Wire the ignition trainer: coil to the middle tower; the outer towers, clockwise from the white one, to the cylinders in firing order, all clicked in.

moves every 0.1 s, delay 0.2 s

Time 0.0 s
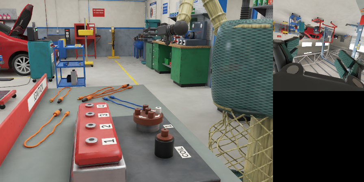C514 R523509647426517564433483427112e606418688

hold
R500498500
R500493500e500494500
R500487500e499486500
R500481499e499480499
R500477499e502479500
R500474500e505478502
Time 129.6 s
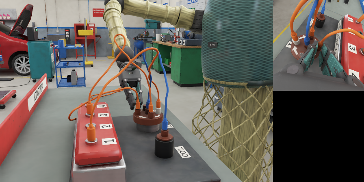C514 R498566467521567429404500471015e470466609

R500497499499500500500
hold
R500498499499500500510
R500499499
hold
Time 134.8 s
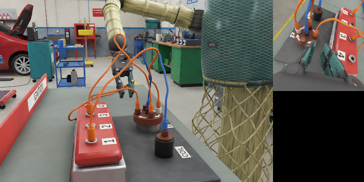C514 R487558483515577439403500476029e471457624

R483496517519505504503
R484497516519505504500
R485498516519505504503
R484499516519505504500
R484500515519505503500e510484475
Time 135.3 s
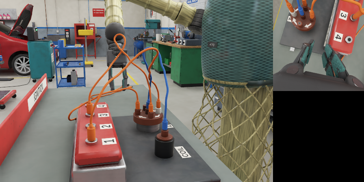C514 R478556494505595470401500485039e476442615

R484500514519505503500e509489473
R483501514520505503500e509491471
R483502514520505503500e508494469
R484502514519505502500
R484503514519505502500
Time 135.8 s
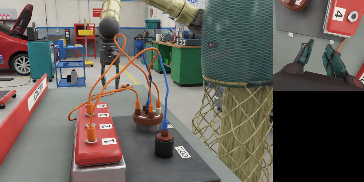C514 R469557502500600504400500494039e480436602

R483504514519505501500
R484505512519505501500
R483505513519505501500
R483505513520505500500e505514467
R484506512519505500500e504518469
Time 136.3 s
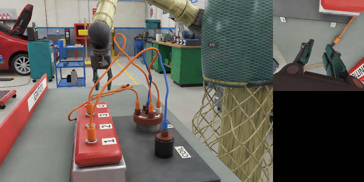C514 R461559509501594534400500503039e484438586

R484507512518504500500e504520470
R485506511516504500500e503520474
R485506512514503500500
R485507513511502500500
R487506512506501500500
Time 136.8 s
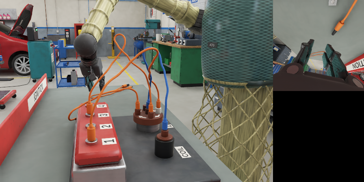C514 R452563517507578563401500512039e485448572

R490504509502501500500
R494502505
hold
hold
R501500500
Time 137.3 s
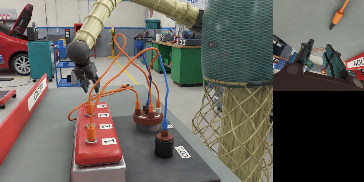C514 R448564520509575565401500513039e484451571

hold
hold
hold
hold
R496504494500499499500
R491509488500499498500
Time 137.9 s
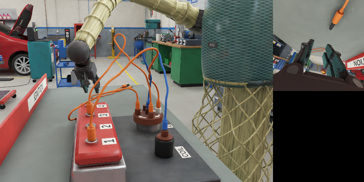C514 R448564520508575565401500513039e484451571

R487514482500499497500
R485517480500499496500e499533483
R486515482500499496500
R489513485499499496500
R492509488499499498500
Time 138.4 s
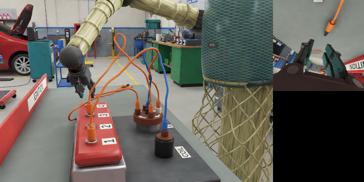C514 R442571512512575565401506512039e484465563

R495506492
R498503495500499500500
hold
hold
hold
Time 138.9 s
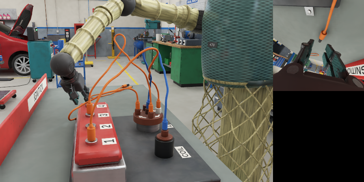C514 R438575508513575565401509510039e485471559

R500500500
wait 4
R498508502501500497493
R497518504502500495500
R498525503503500494500
R500524501502500495500
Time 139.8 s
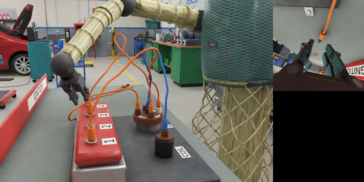C514 R438577508515574565401511510036e485476558

R502519499501500497500
R503512499e500514498
R502506499
hold
R501503500500499500468
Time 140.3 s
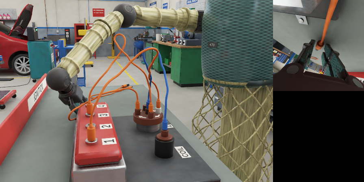C514 R438586509520571567402517511032e485486556

hold
hold
hold
hold
hold
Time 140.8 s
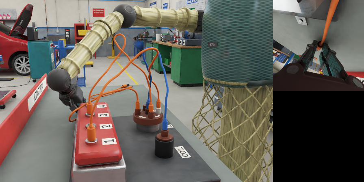C514 R438587509519571568402517510018e485486555

R502491501
R502479501
R502463499498500500500
R504455496496498500500e498460513
R506449493492495501500e497450520
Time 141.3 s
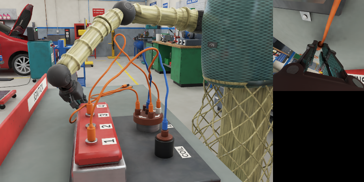C514 R439576508518573566402517509018e485478557

R509447492489493502500e498444526
R511446489486491501500e500444529
R512448488485490500500e501449531
R511449486484491500500e502454533
R511449484484491499500e502461532
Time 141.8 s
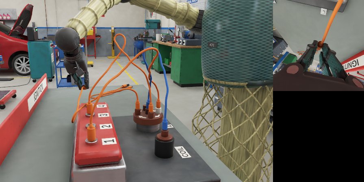C514 R444548503506587549402514489018e485449571

R511450484484490499500e502467532
R510451484484490498500e502472531
R509452483484490497500e501478530
R508453482484490496500e500483528
R507453482484491496500e499488526
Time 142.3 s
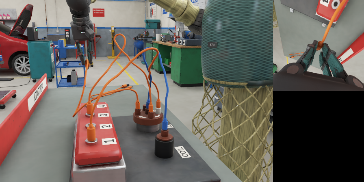C514 R449521493501598522406509467018e486432588

R507454481484491495500e498492524
R506456479484490494500e496497519
R505460477484490494500e495502514
R505475472485491493500
R505493469485491492500
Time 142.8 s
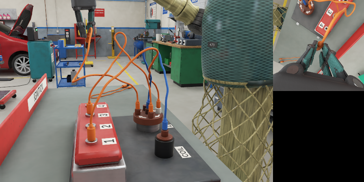C514 R452499483508600496413505450018e485428598

R503517474485491491500
R501538483485491491500
R498550491485491490500e476550514
R496553496486491489500e476557513
R496555497487490488500e479560510
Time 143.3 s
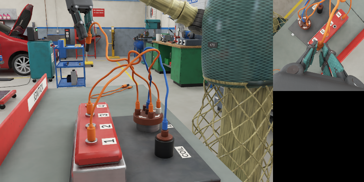C514 R453508472525593472424501435018e477445601

R496555496488491488500e483561505
R497552496490493490500
R498548497492494492500
R499539497495496495500
R500532497497498497500
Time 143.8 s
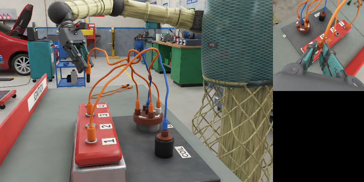C514 R451537470547579460435500424018e469474602

R501524498
R501517500
R500507501
hold
hold
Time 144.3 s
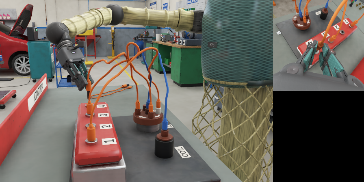C514 R450548470550576459437500423018e469482601

hold
hold
R501500500
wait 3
R500504500500500499500
R500508500499501499500
